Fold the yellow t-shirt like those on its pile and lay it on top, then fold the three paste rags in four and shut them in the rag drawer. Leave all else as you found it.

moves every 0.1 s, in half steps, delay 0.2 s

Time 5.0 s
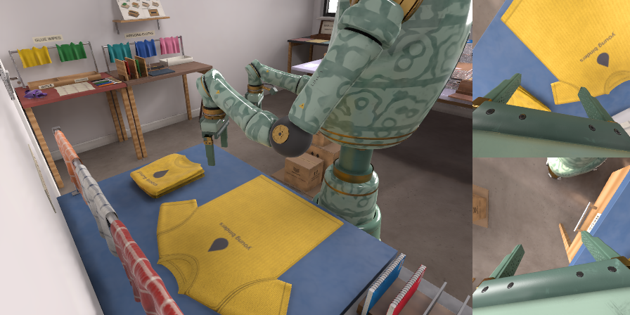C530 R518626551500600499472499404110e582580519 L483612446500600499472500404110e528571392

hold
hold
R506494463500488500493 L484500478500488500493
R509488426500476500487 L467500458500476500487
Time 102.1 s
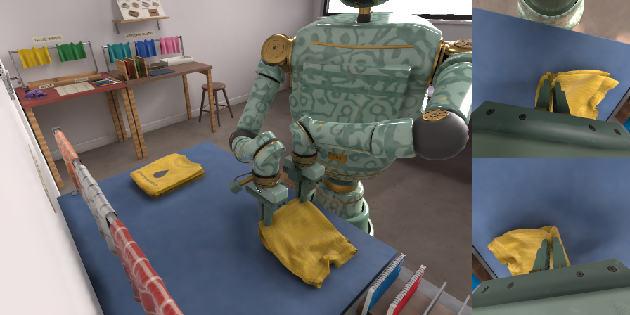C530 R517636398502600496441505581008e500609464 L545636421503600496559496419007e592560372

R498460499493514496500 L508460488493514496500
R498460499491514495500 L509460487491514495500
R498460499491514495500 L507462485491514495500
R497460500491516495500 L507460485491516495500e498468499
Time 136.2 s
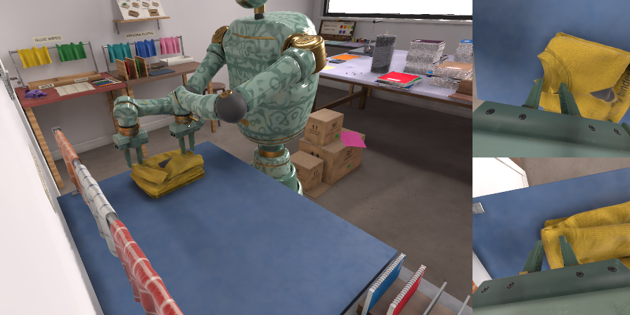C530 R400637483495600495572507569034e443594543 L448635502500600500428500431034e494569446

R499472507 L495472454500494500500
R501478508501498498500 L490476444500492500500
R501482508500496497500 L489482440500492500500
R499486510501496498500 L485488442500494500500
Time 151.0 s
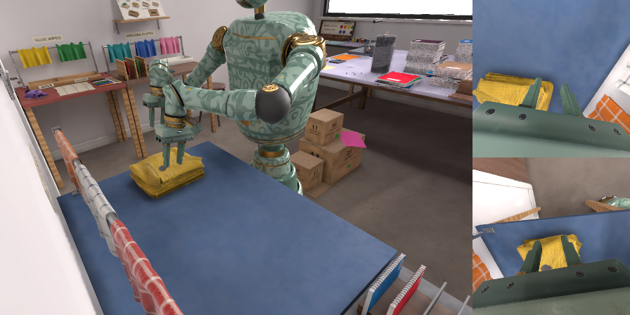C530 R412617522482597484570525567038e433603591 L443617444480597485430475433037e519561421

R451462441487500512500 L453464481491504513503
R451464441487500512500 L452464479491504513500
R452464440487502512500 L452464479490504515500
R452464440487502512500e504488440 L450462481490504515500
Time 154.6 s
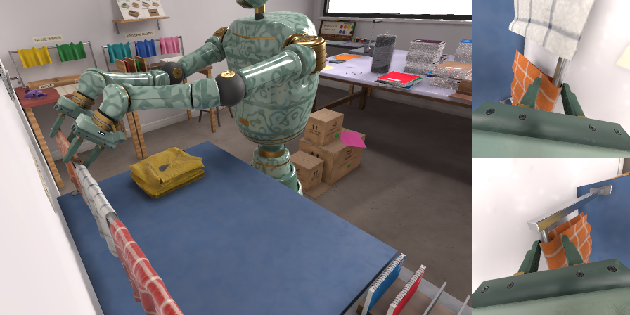C530 R354598457450570449555571544041e435567533 L387599417438570464445429456040e493558443

hold
hold
hold
hold
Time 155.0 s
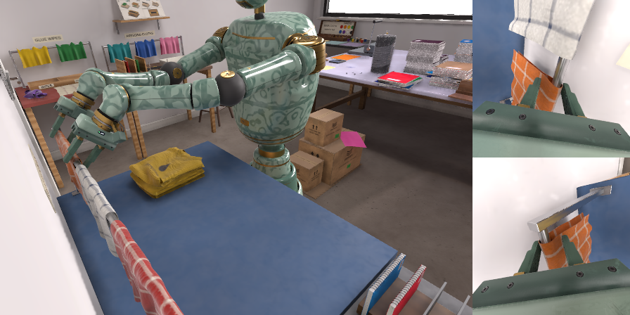C530 R354598457450570449555571544041e435567533 L387599417438570464445429456040e493558443

hold
R502496501 L498500499
R503496503500500500497 L496502499500500500497
L497500500500500500496
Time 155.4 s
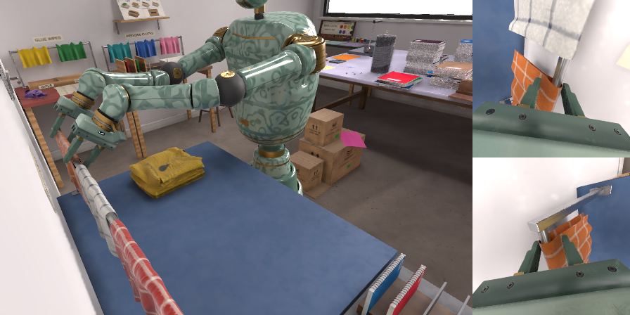C530 R354598457450570449555571544041e435567533 L387599417439570464445429456040e493558444

R502498501500500500497 L500498500500500500497
hold
R503498500500500500497 L502498501500500500497
hold
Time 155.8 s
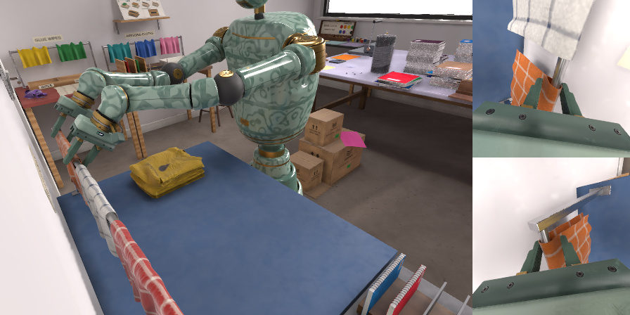C530 R354598457451571449555571544035e435567533 L387600416439570464445429456034e492558445

R502498501499500502497 L500500500500500500497
hold
R502500501500500500497 L502498501500500500497
hold
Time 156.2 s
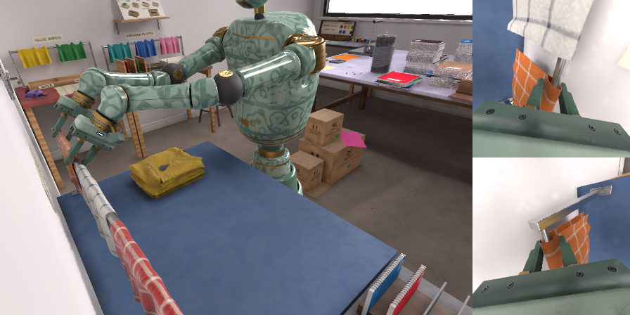C530 R354598457450570449555571544030e435568533 L386600416439570464445429456028e492558445

R502502501501500498497 L502500501500500500497
hold
L503502503500500500497
hold
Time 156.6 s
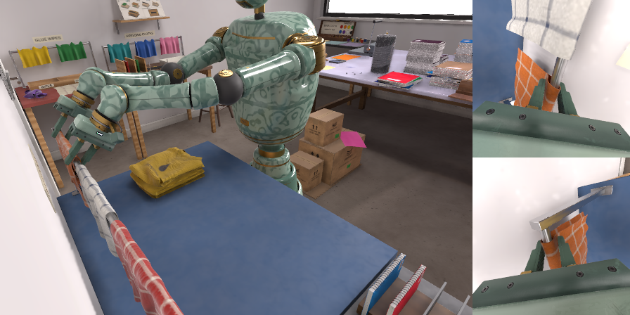C530 R354597457450570449555571544026e435567533 L386599416438570464445429456022e492557445

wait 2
L505502504
R505500504 L506500505
R508498507 L508498507
R509496505 L508496507
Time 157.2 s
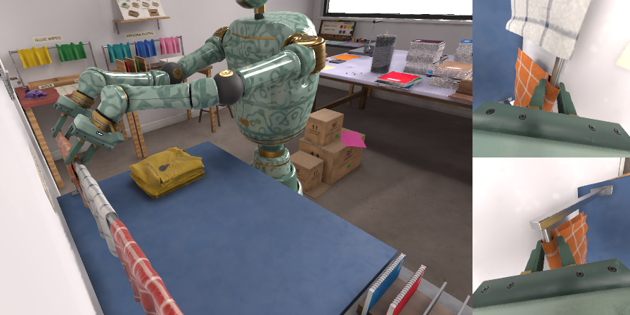C530 R354597457450570449555571544026e435567533 L386599416438570464445429456022e492557444

R509496505 L509496508
R508498507 L509496508
R508498507 L508498507
R506498502 L503498505
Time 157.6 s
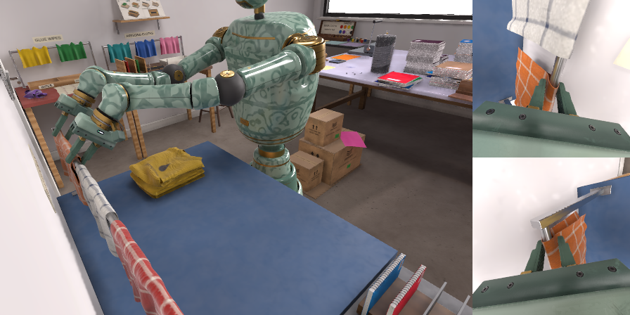C530 R355596458450570449555571544026e436570533 L387598417438570464445429456022e494557443

R503498500 L502498504
R500496500500500500497 L500496503
R500496500500500500496 L500496500500500500497
R500496500 L500496500500500500496
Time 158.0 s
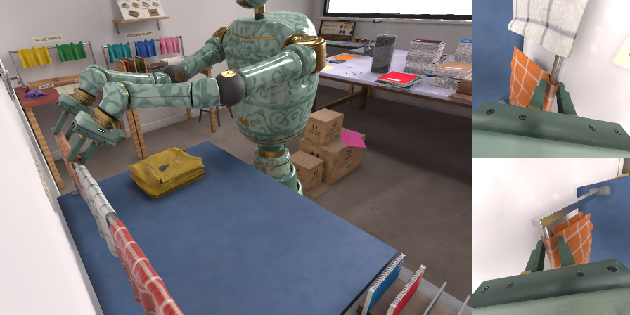C530 R355596458450570449555571544025e436569533 L387597417438570464445429456021e493557443

R502498501500500500497
hold
R502500501501500498497
hold
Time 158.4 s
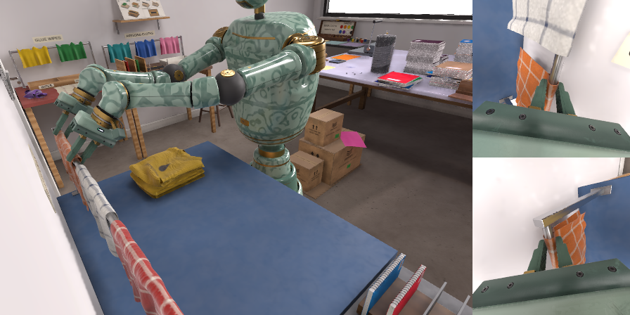C530 R355595458450570449555571544019e436569533 L387597417438570464445429456019e493557443

hold
hold
hold
hold
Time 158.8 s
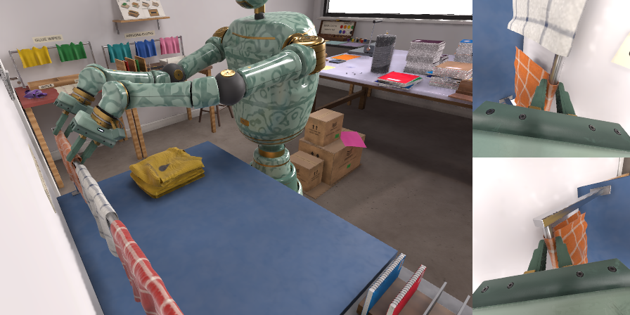C530 R355595458450570449555571544019e436568533 L387597417439570464445429456019e493557443

hold
R503498503 L502496501
R505498504 L503496503
R506496502 L503494503
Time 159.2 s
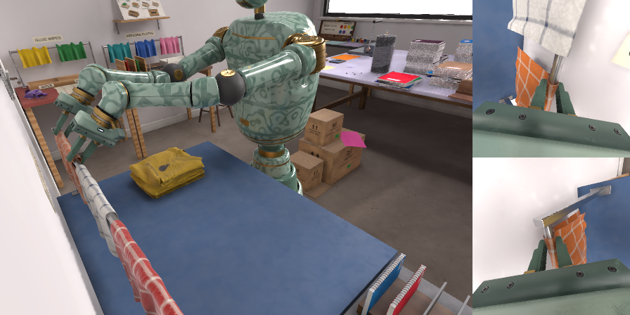C530 R355595458450570449555571544019e436568533 L387597417439570464445429456019e493557443

R507496504 L505492504
R506494505 L505492504
L505492504
R505496504
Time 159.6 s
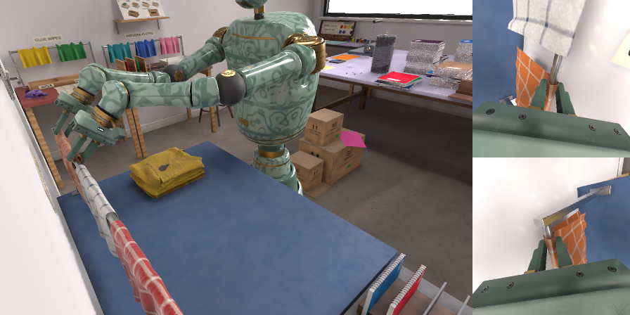C530 R355595458450570449555571544019e436570533 L388596418439570464445429456018e494557442

R506494505 L503494503
L505492504
R506496502 L505492504
R506496502500500500497 L503494503
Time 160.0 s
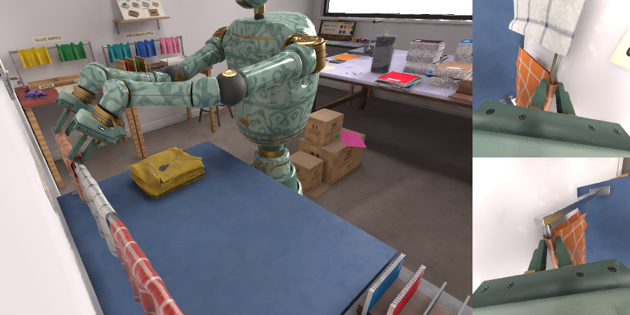C530 R356594459450570449555571544017e436570533 L388596418439570464445429456018e495557441

R505496504 L503494503
R503496503500500500497 L503494503500500500497
R503496503 L504496501
R503496503500500500497 L503496500500500500497
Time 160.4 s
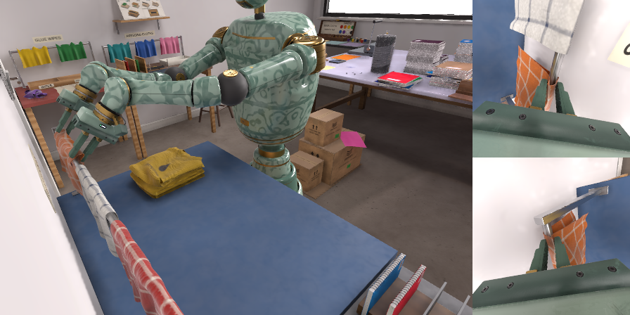C530 R357593459450570449555571544012e437572533 L389595419439570464445429456017e495556440

R504494501 L502498501
R504496501500500500497 L503496503499502502497
R502496501
L502500501500500500500
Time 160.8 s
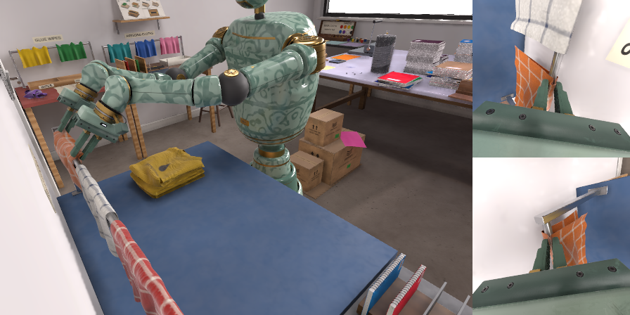C530 R357592460450570449555571544004e438573533 L389594419439570464445429456011e496556439

L499500502501500498497
R499500502 L500500500500500500500
L500500500
hold
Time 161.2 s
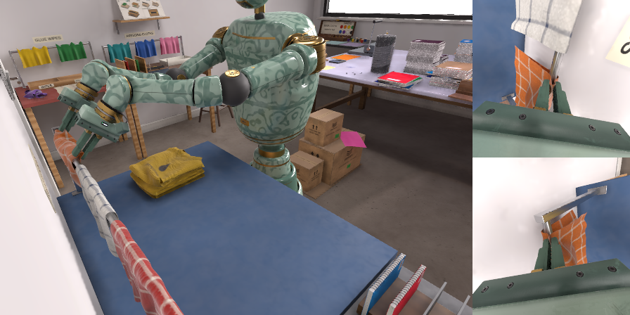C530 R358592460450570449555571545003e438573533 L390594419438570464445429456009e496556439

hold
hold
hold
hold
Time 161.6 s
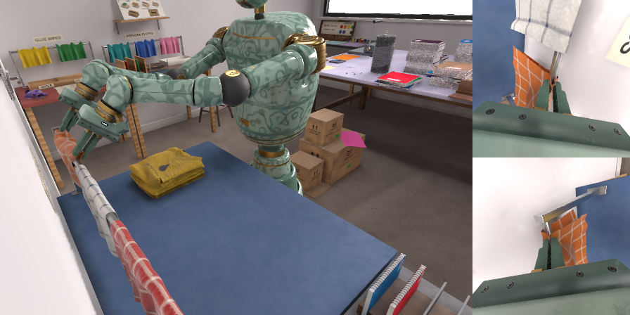C530 R358592460450570449555571545003e438573533 L390594419438570464445429456009e496556439

hold
hold
hold
R499498502 L500498500500500500495
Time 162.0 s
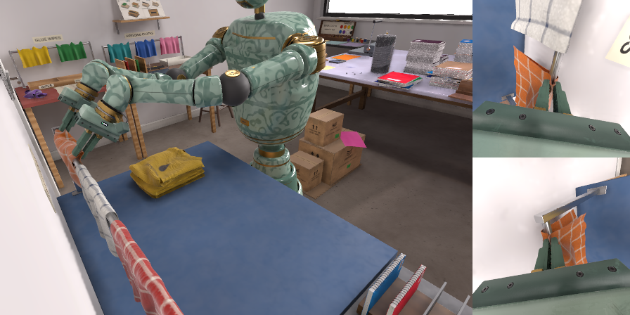C530 R358592460450570449555571545003e438573533 L390594419438570464445429456009e496556439

R500496503 L502496501500500500495
L502496501
R502496501 L502498501
hold
hold
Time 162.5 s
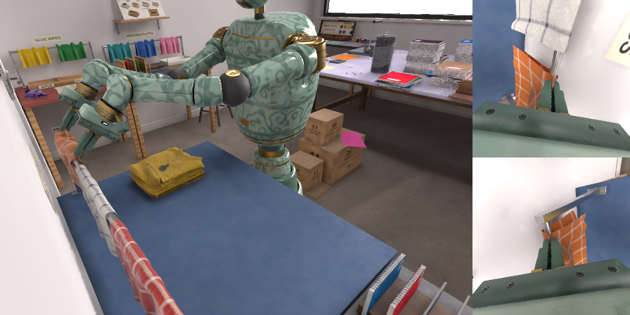C530 R358592460450570449555571544003e438573533 L390593419438570464445429456003e496556439

hold
hold
hold
L502498501
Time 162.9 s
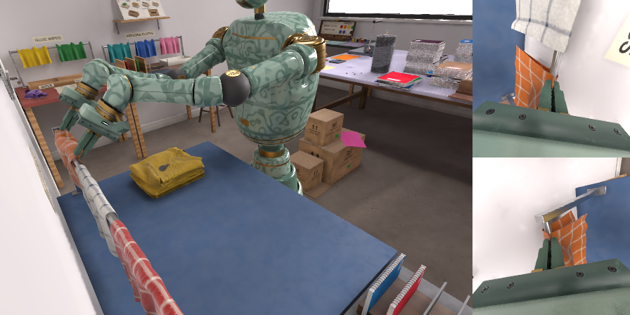C530 R358592460450570449555571544003e438574533 L390593420438570464445429456003e496556439

hold
hold
R502494501 L504496501
R509478508 L512480508
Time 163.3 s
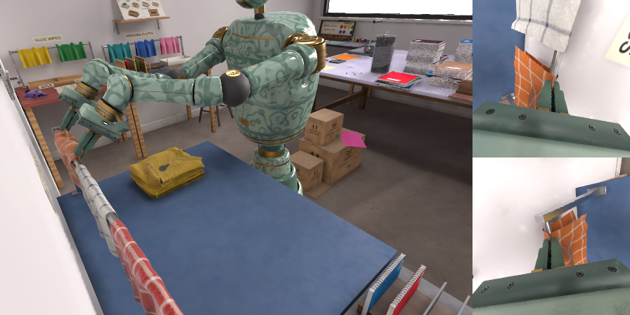C530 R358592460450570449555571544003e438574533 L390593420438570464445429456003e497556439

R519464514 L521462516
R527456518498502499500 L525454519
R525456519 L525454519e514476481
R523456520e495506509 L523456520
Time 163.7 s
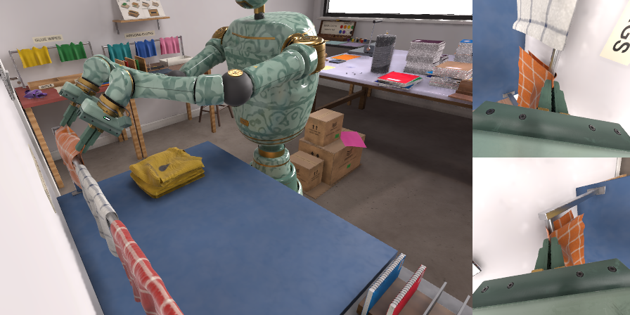C530 R361586462450570449555571544003e439576533 L393588422438570464445429456003e500554435

R523456520 L523454520501500498500
R522452517 L521450518
R522446517500500500500 L521446518500500500500
R521442518499500502500 L522442517499498502500
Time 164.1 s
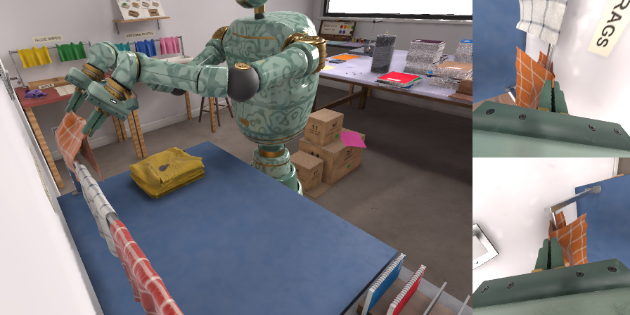C530 R366576466450570449555571543003e438577535 L398578426438570464445429456003e503549431

R520440517 L521438516
R520440517e481480507 L520442517499500502500
R520444517499500502500e481482510 L520446517
R520450517 L522450517
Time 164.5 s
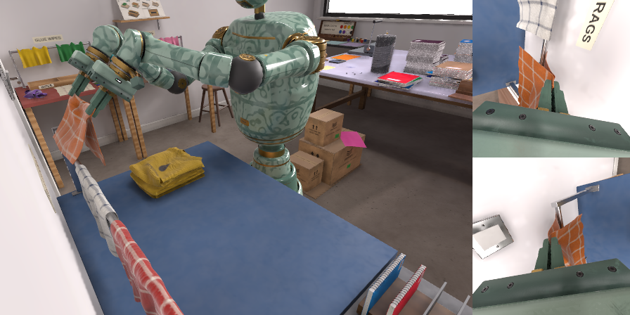C530 R371563470449569448555572543003e436574535 L403565429438569463446428456003e505543430

R524458518 L524458518499500502500
R525472519499500502500 L524472521
R526482522 L526484522
R529496525501500498500 L530496523
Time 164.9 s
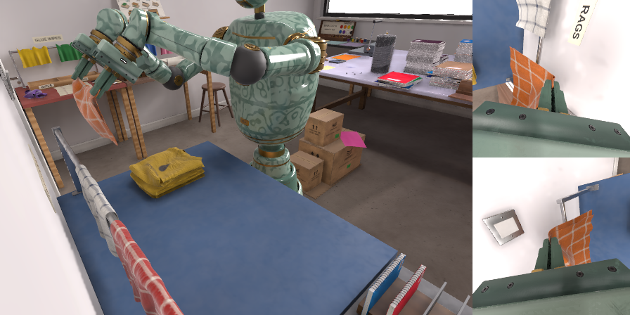C530 R375553474449568448554573542003e433572537 L407555433437568463447427457003e507538428

R533506526 L533506526501500498500
R536512529503500497500e488524529 L538514530503500497500
R539520531e485526535 L541520533503500497500
R542530534503500497500 L542526534501500496500
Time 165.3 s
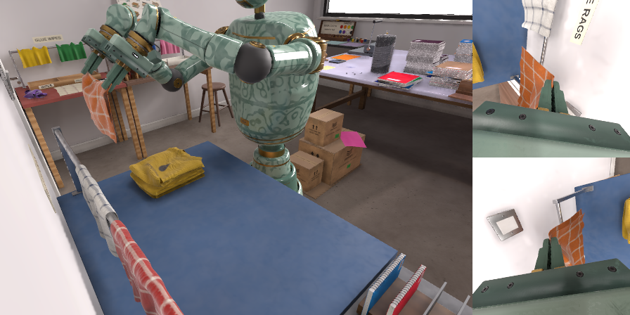C530 R382553479449568448554573542003e431576542 L414555439437568463447427457003e510538426

R541534533 L541532533501500496500
R525522519 L524522521
hold
hold
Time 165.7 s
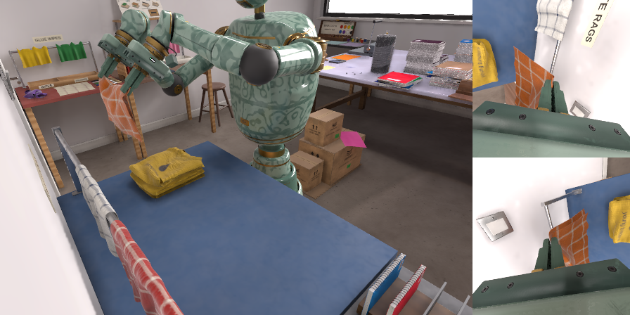C530 R391559486449569449555572543003e430583549 L423561446438570464445429456003e513539423

R500500500501500498500
L502498501
hold
hold
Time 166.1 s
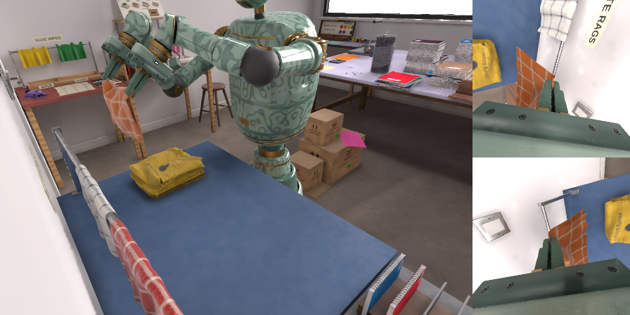C530 R391560486450570449555571544003e430583549 L423561446439570464445429456003e513539424

hold
R500498503
hold
hold
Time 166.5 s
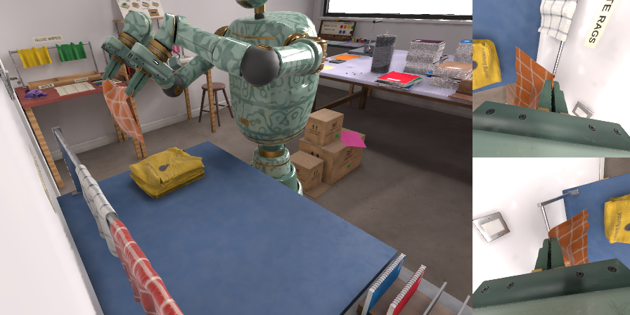C530 R391560486450570449555571544003e430583549 L423561446439570464445429456003e513539424

hold
hold
hold
hold
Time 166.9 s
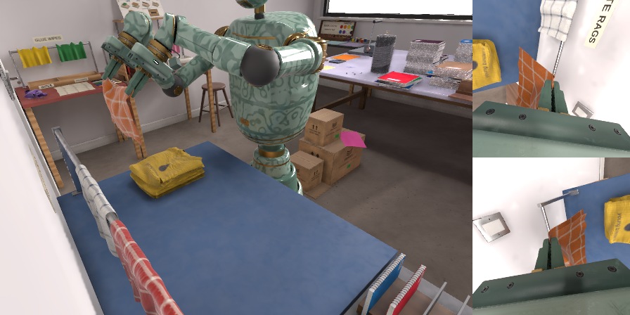C530 R391560486450570449555571544003e430583549 L423561446439570464445429456003e513539424

hold
hold
hold
hold
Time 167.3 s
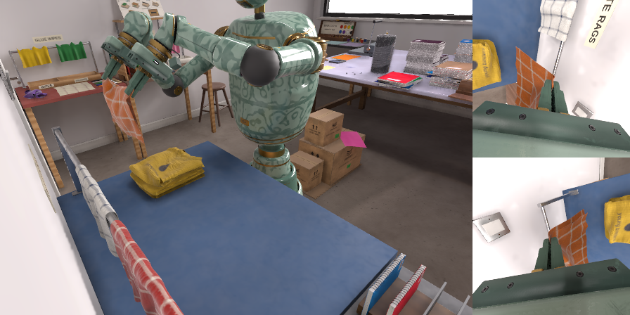C530 R391560486450570449555571544003e430583549 L423561446439570464445429456003e513539424

hold
hold
hold
hold
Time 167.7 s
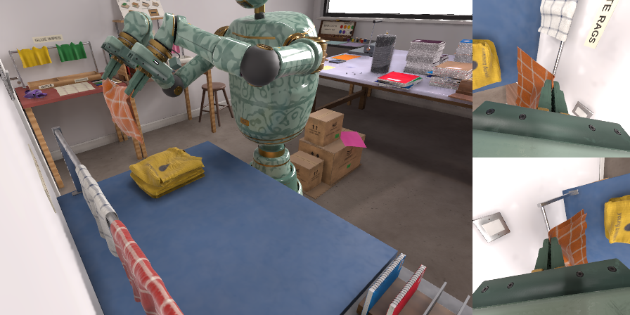C530 R391560486450570449555571544003e430583549 L423561446439570464445429456003e513539424

hold
B500505501
B500514502
B500525504
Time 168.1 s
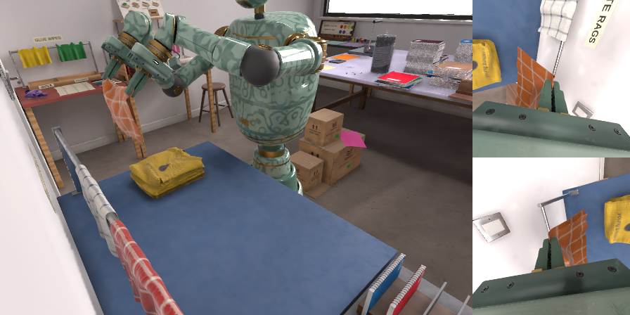C530 R391560486450570449555571544003e430583548 L423561445439570464445429456003e514539423

R504498495 B500536507
B501544508
B501549508
B500553509
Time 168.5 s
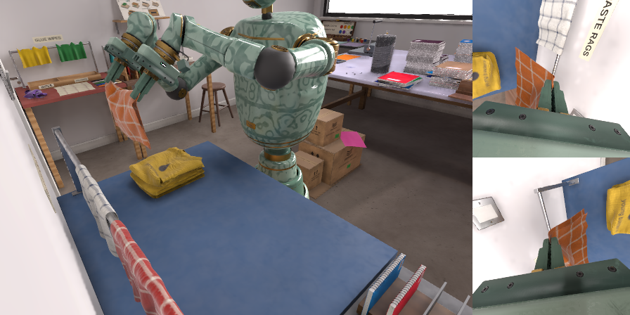C530 R403560468451570448554571545003e439583534 L436561428440570462446429455003e524539410

B500554510
B501552509
B501548508
B500542507
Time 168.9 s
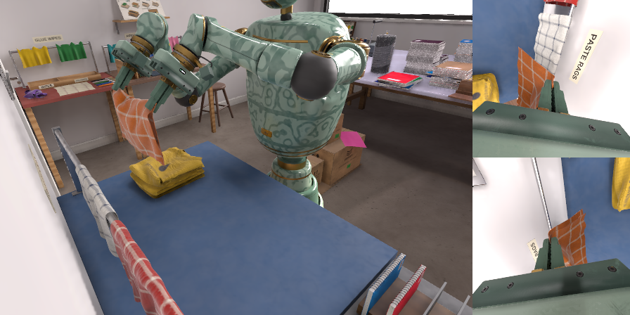C530 R417559447452570447553571546003e452583512 L451561408440570461447429453003e542539391

B500532506
B500522504
B500511502
hold
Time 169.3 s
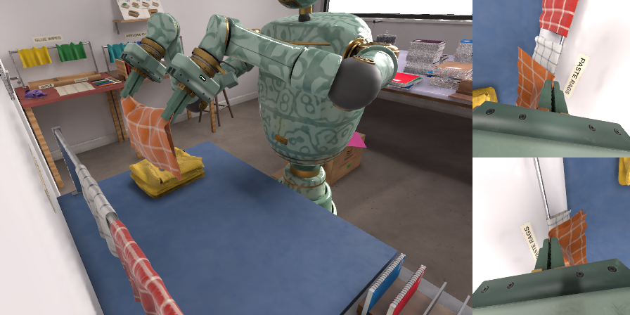C530 R427559433453570446552571547003e462583498 L462561395441570460448429452003e553539379

hold
hold
hold
hold
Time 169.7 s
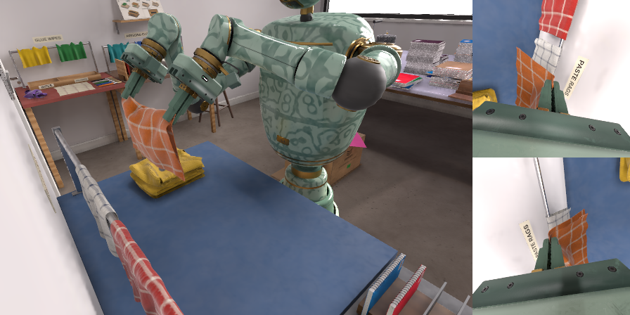C530 R427560433454570446552571547003e462583498 L462561395441570460448429452003e553539378

hold
hold
hold
hold
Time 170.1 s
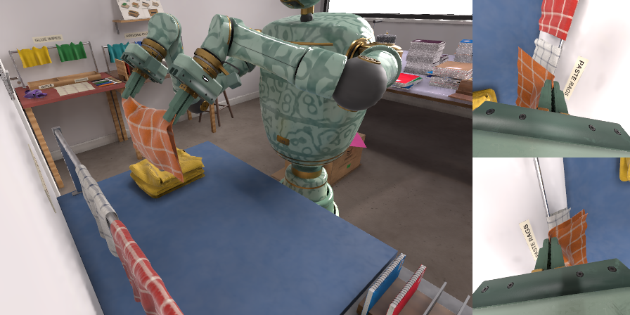C530 R427560433454570446552571547003e462583498 L462561394441570460448429452003e553539378

hold
hold
hold
hold
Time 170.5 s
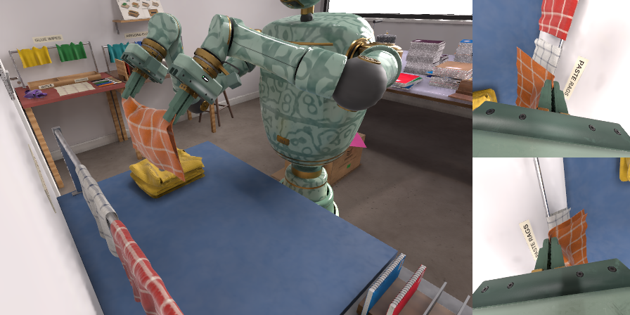C530 R427560433454570446552571547003e462583498 L462561394441570460448429452003e553539378

R504526498 L504526495500502500500
R507554495500502500500 L506554490
R509564492500504500500 L508562488500502500500
R510562495 L508560491500504500500
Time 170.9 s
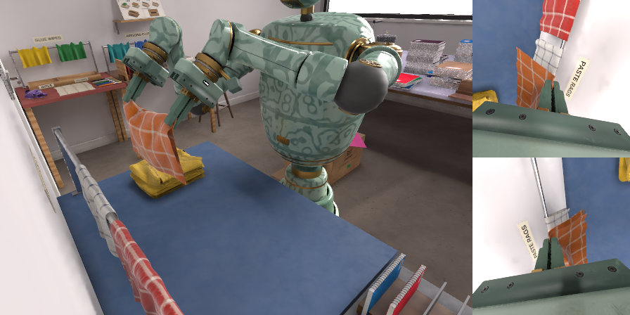C530 R428565432453570446553571547003e466588498 L462567393441570460447429453003e555543377

R513560501500504500500e539546510 L508560497
R514560502e536544513 L508558499500502500500
R514558502502502501500e541542514 L510558501500504500500
R516556503502502501500e542538513 L510556501
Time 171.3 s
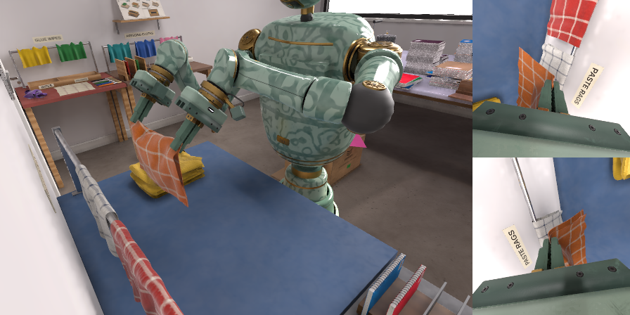C530 R430581432452570448554571546003e475599499 L464582392440571462446429454003e558551375

R519556506500504500500e544538514 L511554502500502500500
R518556507e544538517 L513554503500504500500
R519554506500502500500e542534518 L513556503
R519554506500502500500e541530520 L515554505500502500500
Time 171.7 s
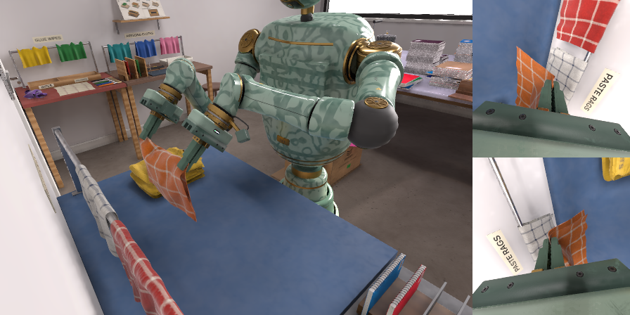C530 R434592433451570449555571545003e485607502 L467593392439571464445430455003e562559375

R521554510501502498500 L516552509
R524552515503502497500 L519552514501502498500
R525552519503500497500 L524552518503500497500
R528550522503500497500 L528550522503500497500
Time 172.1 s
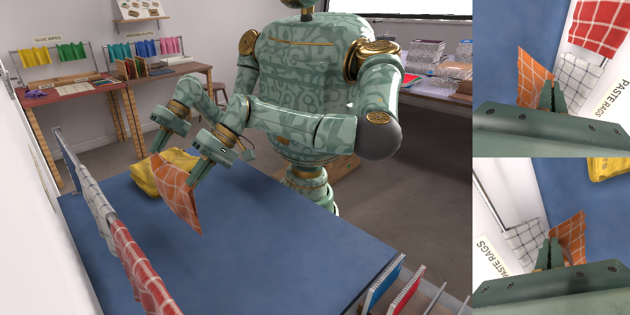C530 R438604435451571450557570544003e494613507 L470605394439571465444430456003e565565375

R530550526503500497500 L532550528503500497500
R532546528503500497500e532522539 L532546528503500497500
R533544529504500498500 L535544527504500495500
R535542527503500497500 L536542529
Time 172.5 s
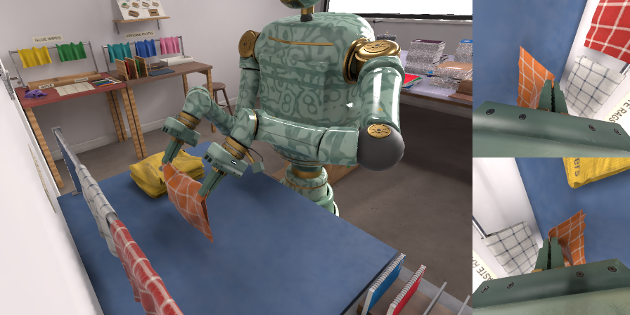C530 R446616441453574451558567546003e502619515 L478618401441574467442433454003e568571376

R536540529503500497500 L536538529501500498500
R538538530 L538538530503500497500
R539536531503500497500 L539536531
R539536531e526510549 L539536531501500496500e510520506
